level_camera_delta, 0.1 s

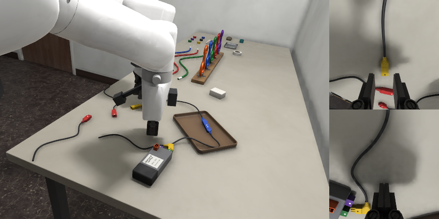R 3 376 541, 0 100 0, 0 0 100, 0. L -47 352 721, -20 97 -14, 59 0 -81, 26. Camera 417, 5 50 86, 100 -10 0

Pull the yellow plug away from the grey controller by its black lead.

R507498492500500500519 L500500500500500500500
